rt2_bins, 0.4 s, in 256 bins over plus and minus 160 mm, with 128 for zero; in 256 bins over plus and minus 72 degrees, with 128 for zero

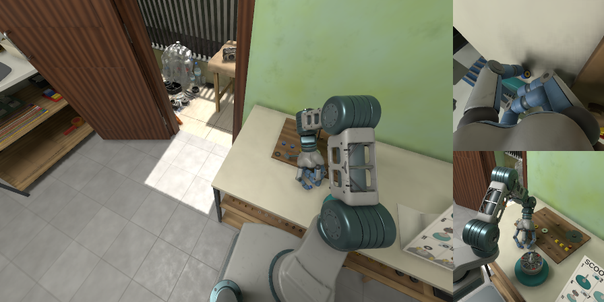R 445 -26 819, -53 -45 -72, 65 -76 0, 34, tips 0 -27 157, -15 0 130, 0 26 158, 23 0 97. Base. Camera 5 193 1542, 51 23 -83, 41 -91 0

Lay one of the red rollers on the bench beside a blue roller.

0 129 128 137 129 127 128 201 128 128 128 128 128 128 128 128 128 128 128 128 128 128 128
